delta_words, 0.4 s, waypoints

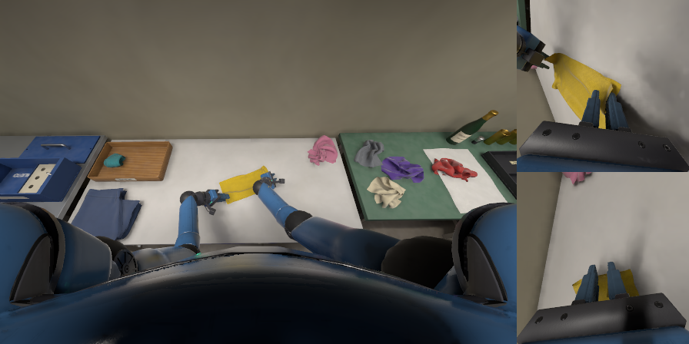R 89 916 491, 36 69 63, 36 52 -77, 20. L -183 918 361, 64 71 31, -64 71 -30, 16. Base. Head 0 60. Camera 949, 0 87 50, 100 0 0

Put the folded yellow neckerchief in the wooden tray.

R right 29 up 4 away 16 L left 27 up 4 near 14 tipaway 0 B500500500
